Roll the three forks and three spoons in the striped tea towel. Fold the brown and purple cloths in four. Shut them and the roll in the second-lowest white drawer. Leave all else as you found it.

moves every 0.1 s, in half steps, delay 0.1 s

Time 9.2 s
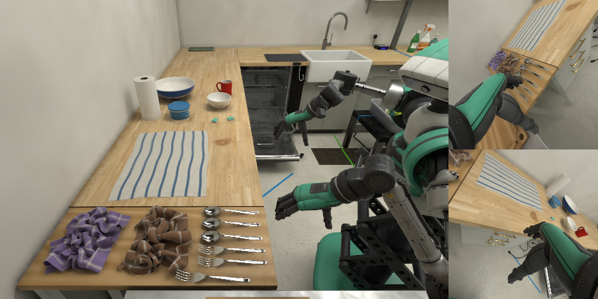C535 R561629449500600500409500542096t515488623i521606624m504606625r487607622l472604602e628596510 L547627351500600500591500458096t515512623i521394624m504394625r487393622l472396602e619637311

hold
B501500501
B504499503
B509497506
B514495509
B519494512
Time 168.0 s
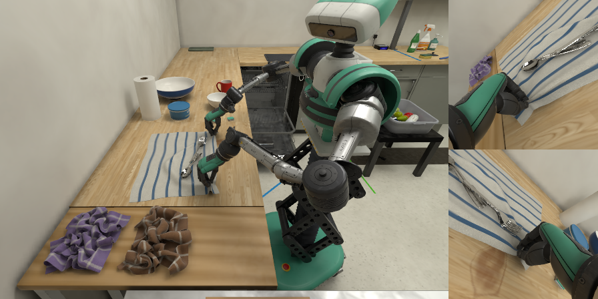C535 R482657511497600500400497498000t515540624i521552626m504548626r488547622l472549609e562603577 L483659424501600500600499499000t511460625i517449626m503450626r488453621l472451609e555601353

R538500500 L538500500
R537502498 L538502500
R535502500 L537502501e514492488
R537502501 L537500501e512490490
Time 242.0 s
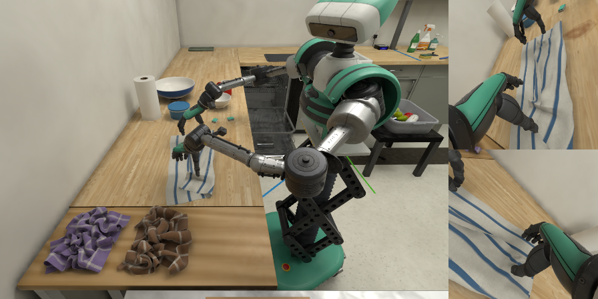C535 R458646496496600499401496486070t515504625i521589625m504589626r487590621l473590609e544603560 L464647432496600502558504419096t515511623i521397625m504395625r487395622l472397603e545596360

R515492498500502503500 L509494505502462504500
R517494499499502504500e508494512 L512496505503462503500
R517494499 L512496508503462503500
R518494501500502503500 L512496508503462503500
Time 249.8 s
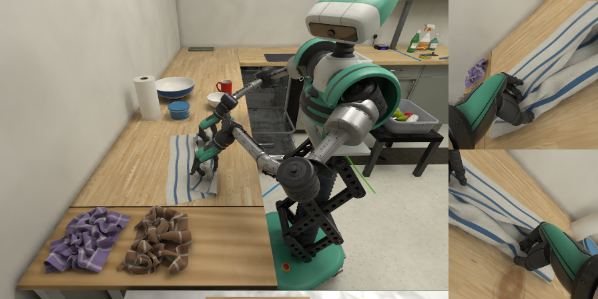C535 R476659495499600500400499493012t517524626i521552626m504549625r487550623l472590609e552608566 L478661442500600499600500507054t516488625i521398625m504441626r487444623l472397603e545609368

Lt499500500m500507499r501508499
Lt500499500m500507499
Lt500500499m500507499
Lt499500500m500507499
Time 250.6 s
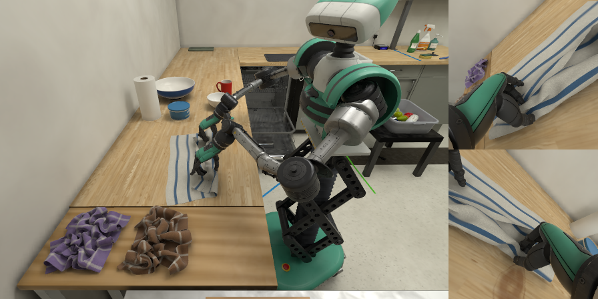C535 R476659495499600500400499493012t517524626i521552626m504549625r487551623l472590609e552608566 L478661442500600499600500507052t516491624i521402627m504448626r487434622l472397603e545609368

R500502500 L500502500t499487499i500503500m501507497r500499500
Lt499488499i500503500m500509497r500502500
R500504500 L501504501t499490499i500503500m500509497r500504500
L503502500i500503500r500504500
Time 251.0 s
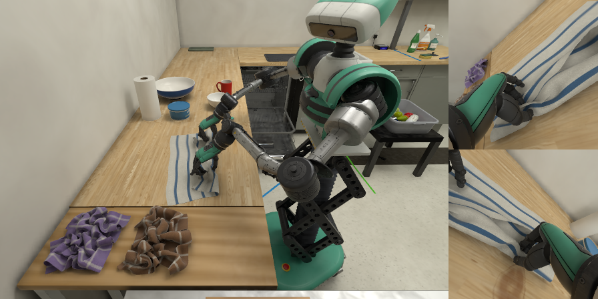C535 R476659495499600500400499493012t517524626i521552626m504549625r487551623l472590609e552608566 L478661442500600499600500507037t516481624i521406627m504452625r487430622l472397603e545610368

R501504501 Lt500494500i500503500r500504500
Lt500495500i500503500m500501500r500503500
L501500501i500503499r500503500
R503504500 Lt500496499i500503499r500503500
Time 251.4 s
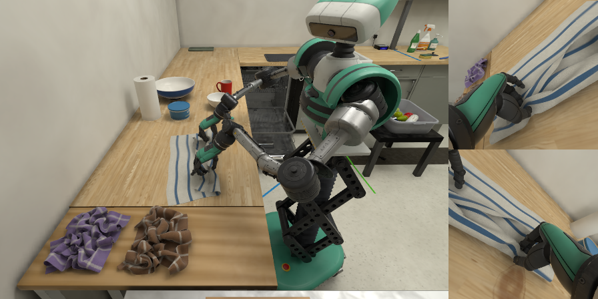C535 R476659495499600500400499493011t517524626i521552626m504549625r487551623l472590609e552608566 L478661442500600499600500507027t516474624i521410627m504456624r488435622l472397603e545610368

R504504501 L504500501t500496499i500503500r500503500
R504504501 Lt500495499i500503500r500503500
R506504500 L504500501r500503500
R506504500 L504500501
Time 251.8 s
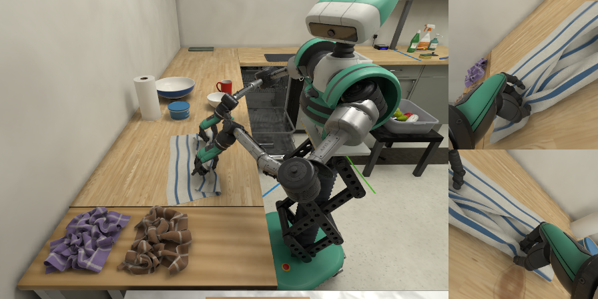C535 R476659495499600500400499493011t517524626i521552626m504549625r487551623l472590609e552608566 L479661442500600499600500507021t516471623i521414626m504456624r488439622l472397603e545610368

R507504501 L506500500i500501500r500502500
L506500500t500498500
R504504501 L506500500i500501500
R504504501 L506500500t500498499r500501500
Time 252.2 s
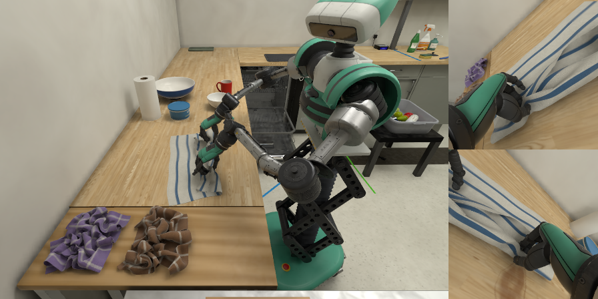C535 R477659495499600500400499493011t517524626i521552626m504549625r487551623l472590609e552608566 L480661442500600499600500507019t516469623i520415626m504455624r488441622l472397603e546610368

Re497494503 L506500500t500497499i500502499e498494496
R504504501 L507500501r500501500
L507500501i500501500
L507500501r500502500
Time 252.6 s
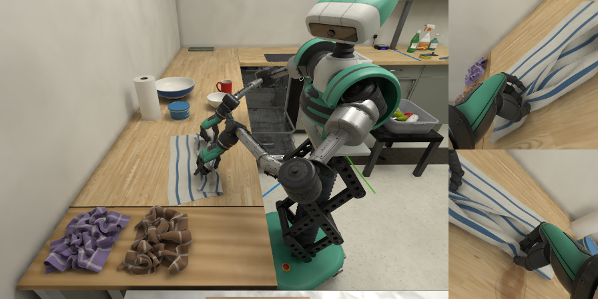C535 R478659495499600500400499493011t517524626i521552626m504549625r487551623l472590609e552607567 L481661442500600499600500507017t516468622i520417625m504455624r488442622l472397603e546609367

L506500500t500498500i500501500
L506500500
L506500500
L506500500t500498499
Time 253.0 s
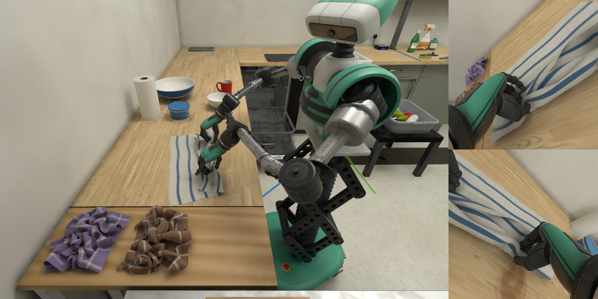C535 R478659495499600500400499493011t517524626i521552626m504549625r487551623l472590609e552607567 L483661442500600499600500507016t516467623i520418625m504455625r488443622l472397603e546609367

hold
Lt500498499
Lt500498500
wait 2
Lr500501500
hold
Li500501500
hold
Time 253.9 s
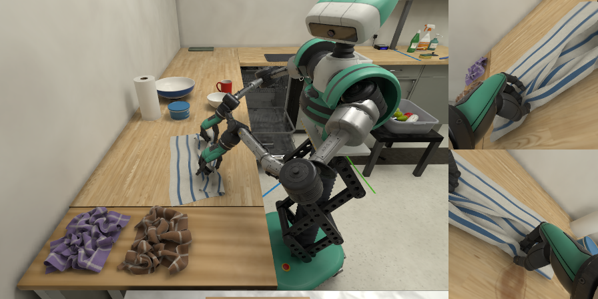C535 R478659495499600500400499493011t517524626i521552626m504549625r487551623l472590609e552607567 L483661442500600499600500507015t516467623i520419625m504455625r488444622l472397603e546610367

hold
Lt500498499
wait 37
R501502501501500496500t500525493i499489496m500497499 L500496500501500496500t500494498i500502500m500503498
R501500501501500493500t500526492i499488495m500497498r501495498 L501494501501500493500t500493498i500503500
R501498501502500489500t500527492l501499500 L501490501501500490500t500493498
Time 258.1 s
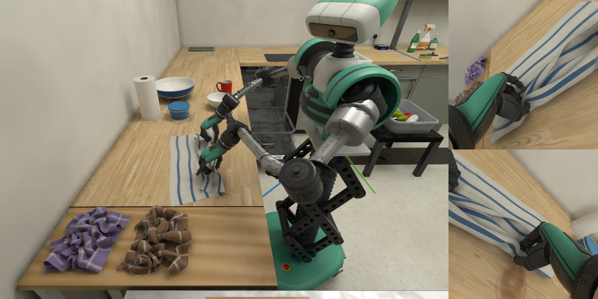C535 R478659495501600500400501493011t517525626i522552626m504549625r487551623l472590609e552607567 L483661442502600500600498507013t516465622i520420625m504455624r488444622l472397603e546609367

R503496500502500486500 L501488501502498489500
R503492500502500483500 L501488501502498483500t500495499i500501500r500501500
R503492500502500480500l500499500 L503492500502500480500i500501500
R503492500501500479500 L503494500503500479500
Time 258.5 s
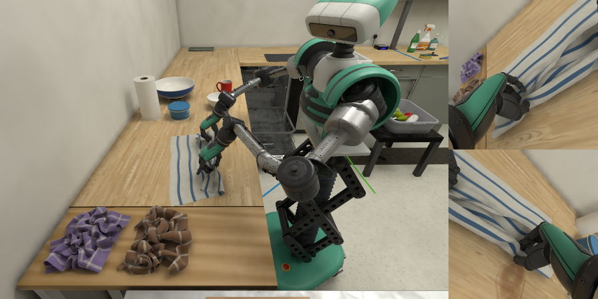C535 R479659495512599501401512493011t518525626i522553626m504549624r487551623l472589609e550606565 L484659442512599501599488508009t517462621i520422625m503455624r488444622l472397603e545609368

R503494500501500479500l500498500 L503494500502500477500t500496499i500501500r500501500
R503494500503500479500 L503494500502500477500i500501500
R503494500503500479500l500499500 L503496500502500477500t499496499r500501500
R504494501502500477500l500499500 L504498501501500479500i500501500r500501500
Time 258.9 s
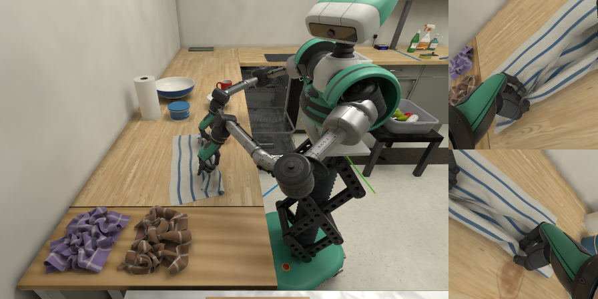C535 R480658495528596503404528493011t518526626i523553626m504549625r487550623l472587609e546605562 L485658442528596503596472507008t517461621i520423625m503455625r488445622l472397603e542608370

R504496501502500477500 L504498501502500480500t499496498
R506498500502500483500l500499500 L503498500502500483500m501504498r500501500
R506498500501500487500l500499500 L503498500501502487500
Rl500499500 L503498500501500493500t499496499i500501500
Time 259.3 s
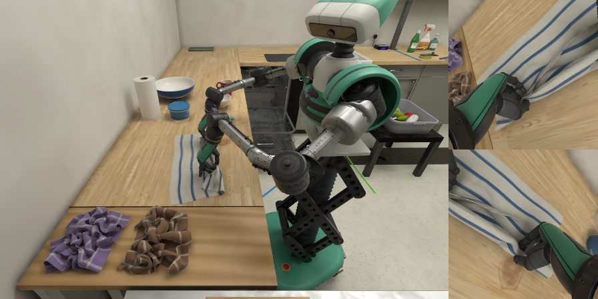C535 R482657495541591503409541494011t518526626i523553626m504549625r487550623l472586609e543604558 L486658443541591504591459507007t517460621i520424625m503454625r488446622l472397603e540607372

Rl500499500 L503498500500500497500
Rl500499500
Rl500499500 L500500500
Rl500499500
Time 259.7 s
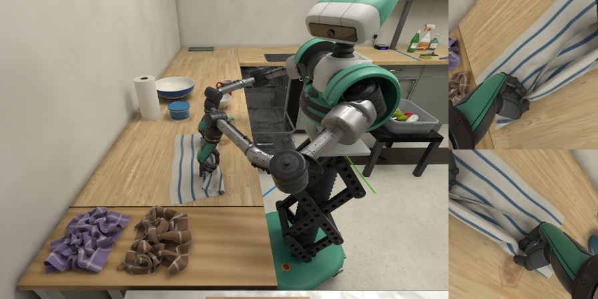C535 R482657495542590503410543494011t518526626i523553626m504549625r487550623l472584609e542604558 L487657443543590503590457506006t517460621i520425625m503454625r488447622l472397603e540607373

Rl500499500
Rl500499500
Rl500499500 Li501505500l500503502
Li502503501l498507504
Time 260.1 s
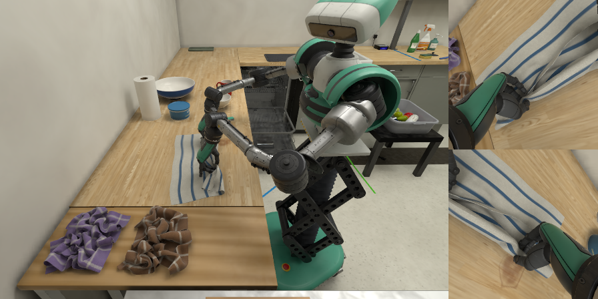C535 R482657495542590503410543494011t518526626i523553626m504549625r487550623l472583609e542604558 L487658442542590503590457506006t517460621i520425625m503454625r488447622l472397603e540607373

Rl500499500 Li502504501
Li501503501l498507503
Rl500499500 Ll498507503
Rl500499500 Li500504500l498507503
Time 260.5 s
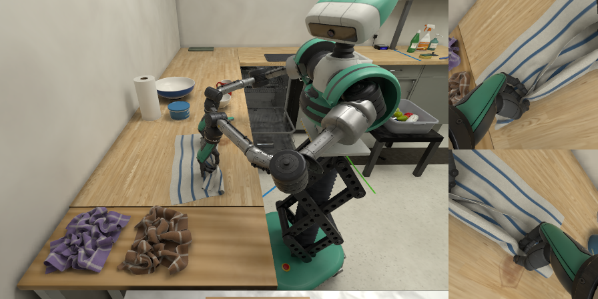C535 R482657495542591503410543494011t518526626i523553626m504549625r487550623l472582609e542604558 L487658443542590503590457506003t517460621i522430627m503454625r488447622l469406607e540607373

Li500505500l499507502
Rl500499500 Li500505500l499507502
Li499505500l499507502
Rl500499500 Li499506499l499507501
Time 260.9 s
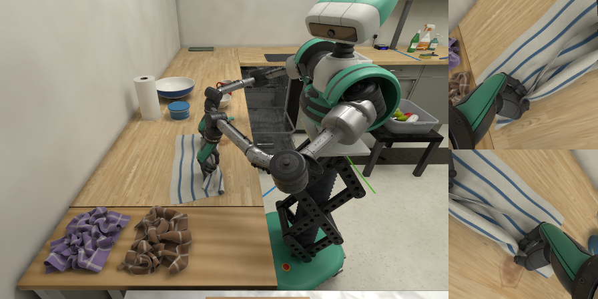C535 R482657495542591503410542494011t517525626i523554627m504550625r487550623l472581609e542604558 L487658442542590503590457506000t517460621i522435627m503454625r488447622l467415610e540607373

Rl500499500 Li499507499l499507501
Li500507498l500507501
Rl500499500 Li500507498l500507501
Rl500499500 Li500507498l501507500
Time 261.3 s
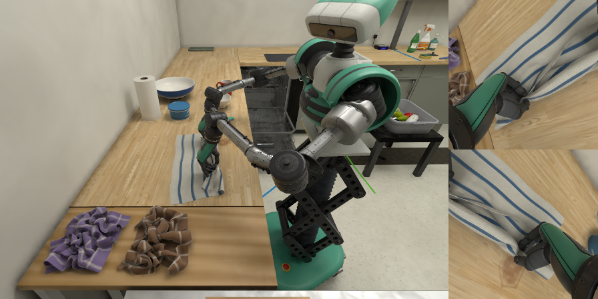C535 R482657495542591503410542494012t517525626i523554627m504550625r487550623l472580609e542604558 L487658442542590503590457506000t517460621i521443625m503454625r488447622l466423612e540607373

Li499506498l502505500
Rl500496500 Li499506498l502504500
Rl499493500 Ll502505500
Rl499493500 Ll501503500
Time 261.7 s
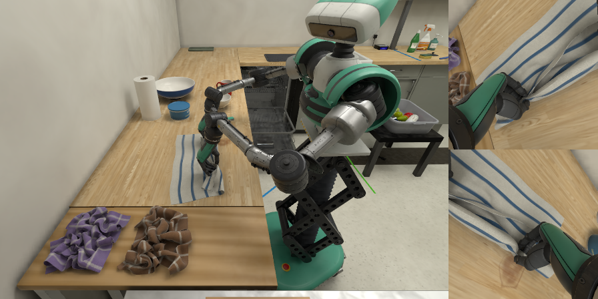C535 R482657495542591503410542494011t517526626i523554626m504549624r487550623l472577609e542604558 L487658442542590503590457506000t517460621i521445625m503454625r488447622l468430612e540607373

Rl499495500
Rl499495501 Ll501501500
hold
Rl499495500
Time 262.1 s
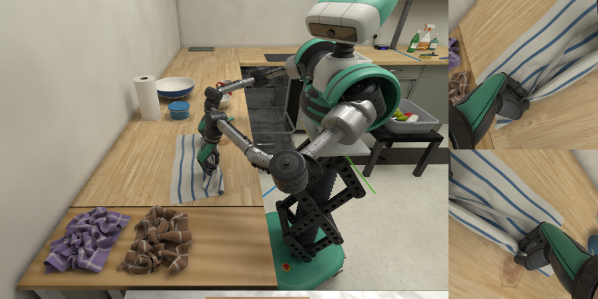C535 R482657495542591503410542494011t517526626i523554626m504549624r487550623l470570610e542604558 L487658442542590503590457506000t517460621i521445625m503455625r488447622l470433612e540607373

Rl501494500
hold
hold
hold
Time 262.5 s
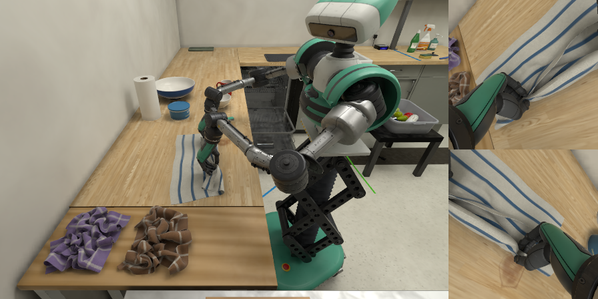C535 R482657495542591503410542494011t517526626i523554626m504549624r487550623l471563610e542604558 L487658443542590503590457506000t517460621i521445625m503455625r488447622l470434612e540607373

hold
hold
hold
hold
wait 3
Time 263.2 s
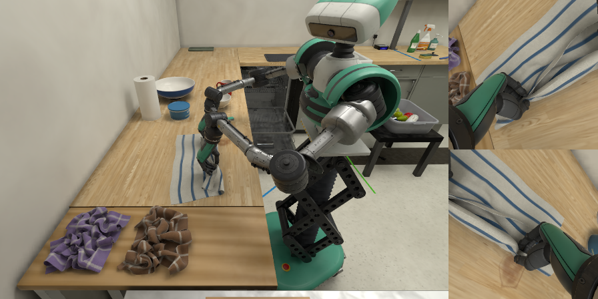C535 R482657495542591503410542494011t517526626i523554626m504549624r487550623l471563610e542604558 L487658442542590503590457506000t517460621i521445625m503455625r488447622l470434612e540607373

hold
hold
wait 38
R500498500501500493500t499513498i498496499m500501501r501497499l501496499 L503500500500500494500t498507503i500498501m501499501r500502500l501509498
R501500501502500486500t499515497i498493498m500499500l501490499 L503500500501500487500t498501501i500501499m501501499r500506500l503517497
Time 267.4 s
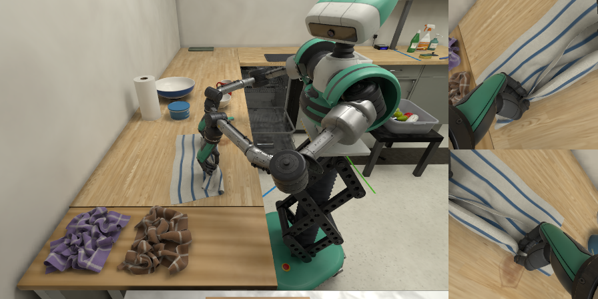C535 R482657495542591503410542494011t517526626i523554626m504549624r487550623l471563610e542604558 L487658442542590503590457506000t517460621i521445625m503455625r488447622l470434612e540607373

R503500500502500480500t500522494i498489496m500497499r501496498l501487499 L503502500502500480500t499494499i499505498m501503498
R503500500502500474500t501526492i498485494m501494497r501494497l501490500 L503502500503500473500t500486495i499508497m501504497
R503500500502500472500 L503502500503500470500t500487496
R504500501503500470500r501495498 L504502501502500472500l500501500
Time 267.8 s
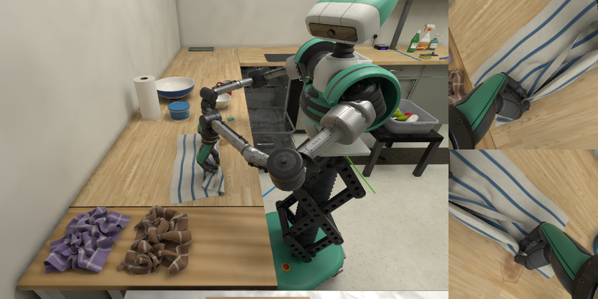C535 R483657495554584504416554494010t516527626i521554627m504550625r487550623l472551609e539604553 L488658442554584504584446506000t517462623i520446624m504453625r488452622l473450609e538607376

R504500501504500472500 L504502501502500472500e483492525
R506500500504500472500 L506502500502500472500
R506500500503500470500 L506502500502500472500
R506498500503500470500 L504500498502500472500
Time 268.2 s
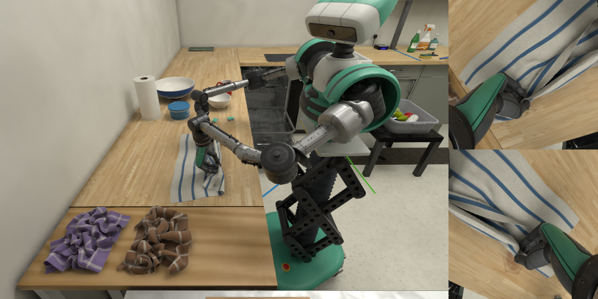C535 R485657495571570505430571496010t516527626i520554626m504550625r487550623l472549609e535603546 L489658443571571505570429505000t517461623i520446624m505453625r488453622l473451609e534606382

R504500501502498472500 L504500501503500470500i500507497
R504500501503498473500 L504500501503500470500
R507500501504500472500 L507500501502500472500
R507500501503500473500 L507498501502500472500
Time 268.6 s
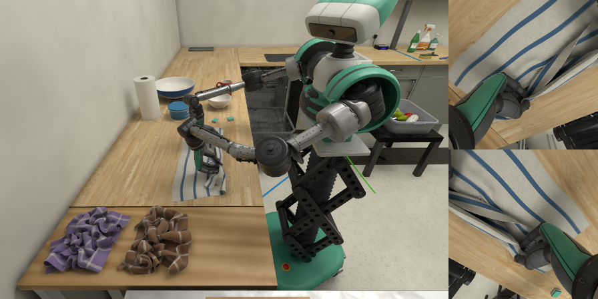C535 R486656496584554506446584496010t516527626i520554626m504551626r487549622l472549609e531602536 L491658443584554507554416504000t517461623i521446624m505452626r488453622l473451609e531606389

R506498500502500477500 L506498500502500477500i499507498
R504498501502500483500 L503500500501500484500
L503500500500502492500
hold
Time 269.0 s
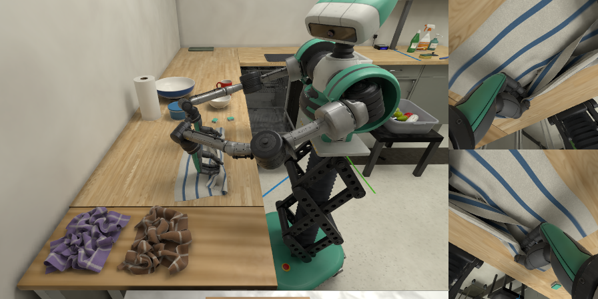C535 R488656496592538507462592497010t516527626i520554626m504551626r487549622l472549609e529600525 L492657443592539507539408503000t517461623i521446625m505452626r488453622l473451609e529605396

L500498500500500500500t500488495i500508497
R500498500500500500500
hold
hold
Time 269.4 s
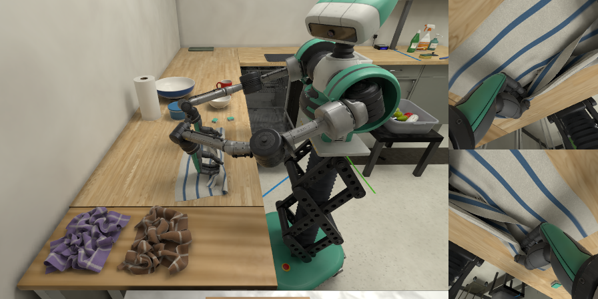C535 R488656496592537507463593498010t516527626i520554626m504551626r487549622l472549609e528600525 L492657443592538507537407503000t517461623i521446625m505452625r488453622l473451609e529605398

hold
hold
hold
hold
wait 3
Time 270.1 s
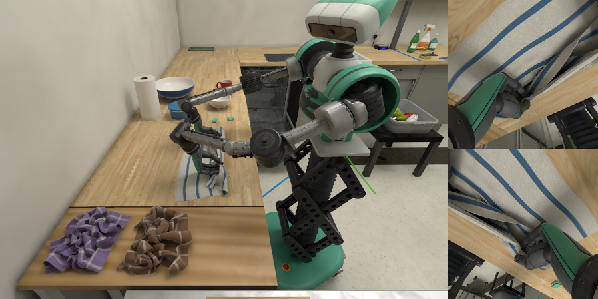C535 R488656496592537507463593498010t516527626i520554626m504551626r487549622l472549609e528599524 L492657443592538507538407503000t517461623i521446625m505453625r488453622l473451609e529605398

hold
hold
hold
hold
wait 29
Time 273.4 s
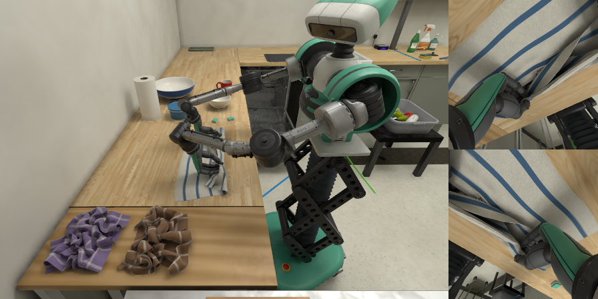C535 R488656496592537507463593498010t516527626i520554626m504551626r487549622l472549609e528599524 L492657443592538507538407503000t517461623i521446625m505453625r488453622l473451609e529605398

hold
hold
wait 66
R500498500499500504500e501496514 L503498500500500503500
R500496500499500510500t500521494i500491497m500498499r500501499l499504501e503494532 L501496501500500508500
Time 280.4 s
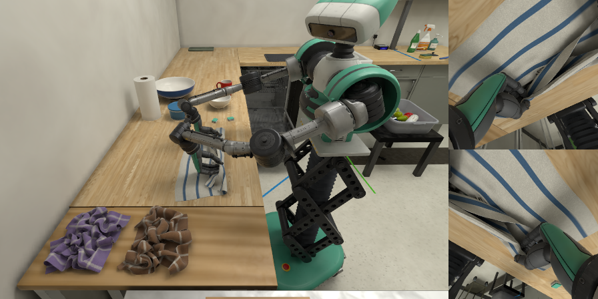C535 R488656496592537507463593498010t516527626i520554626m504551626r487549622l472549609e528599524 L492657443592538507538407503000t517461623i521446625m505453625r488453622l473451609e529605398

R499494501498500517500t499508497i501507501m499510500r499509501l498514501 L500496500499500513500
R499496501498500523500t499495499i501516500m499522501r499523500l499521501 L499496501499500516500
R497496500498502523500t499490499i500518498m500518499r500520500l501521499e511500553 L497494503501500517500
R496494499498502523500t499487500i500517497m500514499r501517499 L496494502499500518500
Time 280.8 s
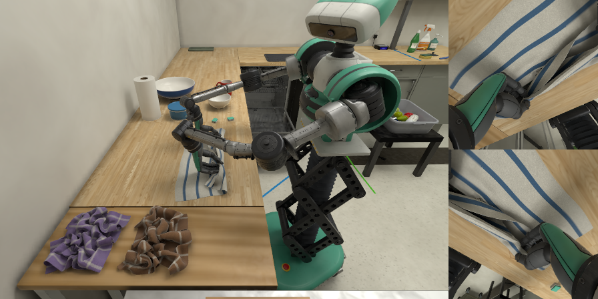C535 R487656496588548507452588497015t516531624i521561627m504560626r486559623l471561611e530599533 L492657443589545506545411503000t517461623i521446625m505453625r488453622l473451609e530605394

R494496500497502521500t499493500i500508499l501508499 L492494500499500521500
R494496500498502520500t500498500i500502500m500503500r501503499 L489494500498500523500
R493498502498502520500 L483494501498500526500
R492498500498500520500 L482494502498502526500
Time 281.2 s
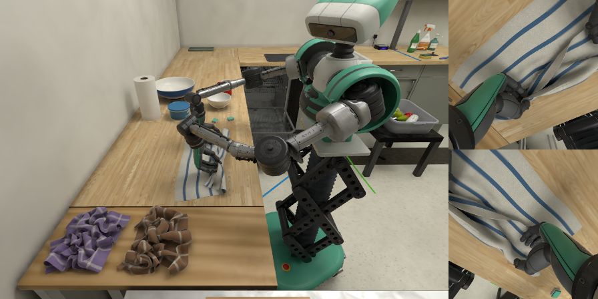C535 R485655496579561505439579496041t515519624i521576625m504574625r487575622l472576609e532599542 L490656443581558506558419503000t517461623i521446625m505453625r488453622l473451609e532605388

R492500500498500520500i500499500 L480494501498502526500
R492500500498502520500 L483496501498500523500
R493500502498502520500 L483498501500500524500
R493500502499502521500 L484500499500502524500
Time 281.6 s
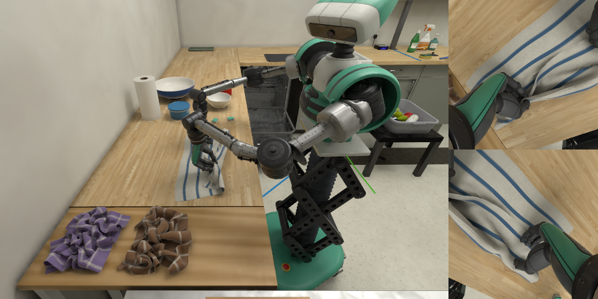C535 R483655496569572504428569496040t515519624i521574625m504574625r488575621l472576609e534599547 L485656444570572504572430504000t517461623i521446625m505453625r488453622l473451609e533605385

R494498500499502521500 L486500501498502526500e508494480
R494498500498502520500e515508519 L487504499498500526500
R493500502498502520500 L487506499498500526500
R493502502499502518500 L487508499498502523500
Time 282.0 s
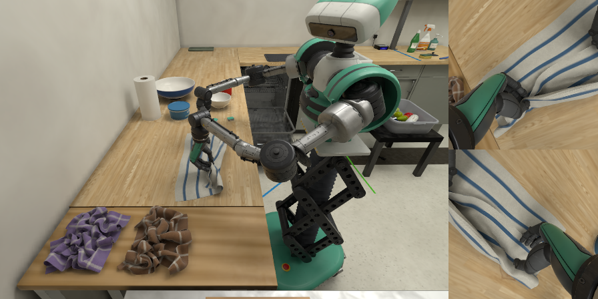C535 R481655496557582502418558496040t515519624i521574625m504574625r488575621l472576609e537600552 L481656444555583503583445503000t517461623i521446625m505453625r488453622l473451609e534604381

R493498502499500516500 L490506502499502518500
R494500500500500511500 L492506500501500514500
hold
R501500499499500501500 L500500500500500503500
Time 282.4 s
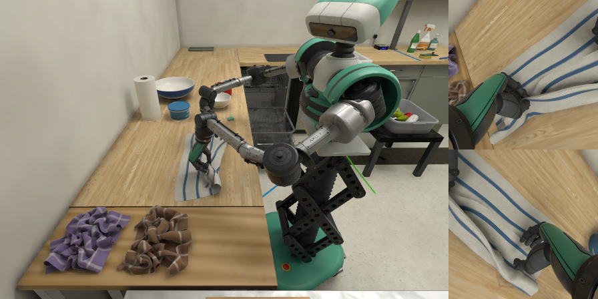C535 R479656496548588502412548497040t515519624i521574625m504574625r488575621l472576609e539601555 L479658444543590502590457503000t517461623i521446625m505453625r488453622l473451609e536605378

hold
R500498500
hold
hold
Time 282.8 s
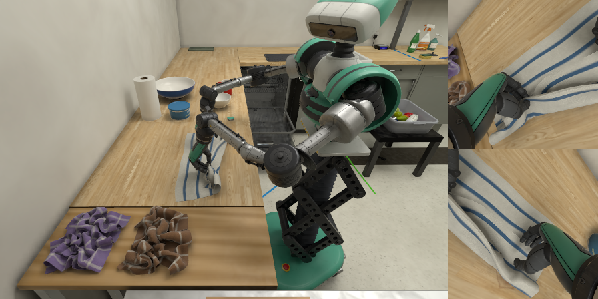C535 R479656496547588501412547496040t515519624i521574625m504574625r488575621l472576609e540601556 L479658444542591502591458503000t517461623i521446625m505453625r488453622l473451609e536605378

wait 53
Rt500505500i500495500m500495500r500495500l500495500 Lt499490497i499506498m499503498r500498500l499498500
Lt498499500i499498500m499494500r499492500l499491501
Rt500505500i500495500m500495500r500495500 Lt498510501i500489500m499481501r499479502l498483501
Rt500502500i500499500m500499500l501498500 Lt498513501i500487500m500485500r500485500l500483500
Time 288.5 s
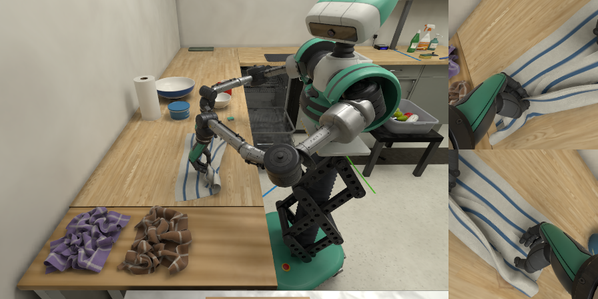C535 R479656496547588501412547496032t515523624i521570625m504570625r488570621l472572609e540601555 L478658444542591502591458503000t516461623i521445625m504450625r487448622l471446610e536605378

Rt500507498i500496499m500498499 Lt499513501i500488500m500487499
Rt500501500i500499500m500499500 Lt500507501i500494500m500494499r501495499l501493499
Rt500506499i500496500m500498500 Lt500502501m500496500
Rt500498501i500501501m500500501 Ll501498500
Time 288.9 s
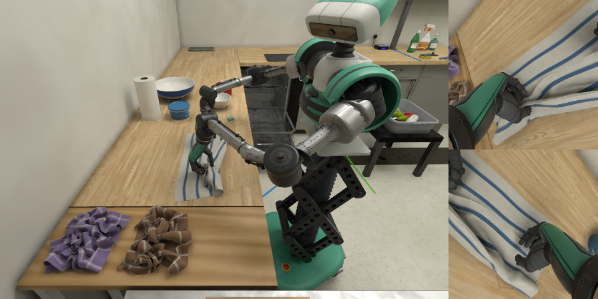C535 R479656496547588501412547496025t515527624i521567625m504568625r488569621l473571609e540601555 L478658444542591502591458503027t515475624i521432625m504433625r488434622l472431609e536605378

Ri500501500
hold
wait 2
R500498500502500504500 L499496499499500504500
R496494502502500510500 L497490500498500509500
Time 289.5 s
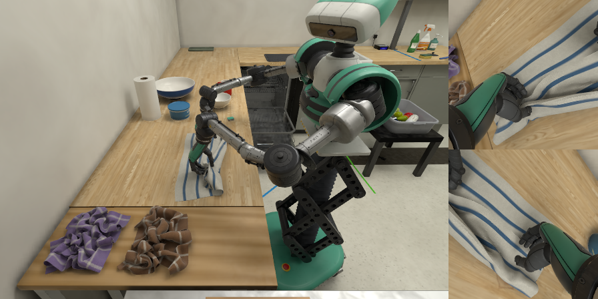C535 R479656496547588501412547497027t515526624i521568625m504568626r488569621l473571609e540601555 L478658444542591502591458503027t515474625i521432625m504432625r488432622l473430609e536605378

R490488499499502518500 L496478499498500514500
R484480499498502526500 L496462499498502520500
R480478501500502530500 L494456495500502524500
R476482500500502533500 L494462495500502524500
